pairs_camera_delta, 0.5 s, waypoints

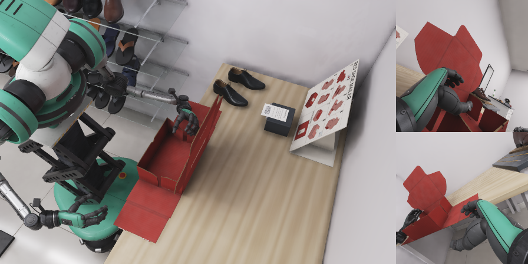R -386 269 1199, 63 -45 63, 78 42 -47, 77, tips 15 1 124, 21 92 126, 4 93 125, -13 93 121, -27 94 107. L -72 -6 1320, -38 75 -54, -78 6 63, 53, tips 18 -15 125, 21 -83 125, 4 -84 125, -13 -85 121, -25 -89 108. Base. Camera 1952, 1 -60 -80

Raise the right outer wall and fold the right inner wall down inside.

R: position x=+21 y=+40 z=+46 rotation rx=+9.9 ry=-1.9 rz=-1.5 grip=+1 thumb thumb_x=+0 thumb_y=+0 thumb_z=+0 index index_x=+0 index_y=+0 index_z=+0 middle middle_x=+0 middle_y=+0 middle_z=+0 ring ring_x=+0 ring_y=+0 ring_z=+0 little little_x=+0 little_y=+0 little_z=+0 | L: position x=+0 y=+5 z=+9 rotation rx=-1.1 ry=+0.9 rz=-0.8 grip=+5 thumb thumb_x=-4 thumb_y=+5 thumb_z=-1 index index_x=+0 index_y=+0 index_z=+0 middle middle_x=+0 middle_y=+0 middle_z=+0 ring ring_x=+0 ring_y=+0 ring_z=+0 little little_x=-2 little_y=+1 little_z=+0
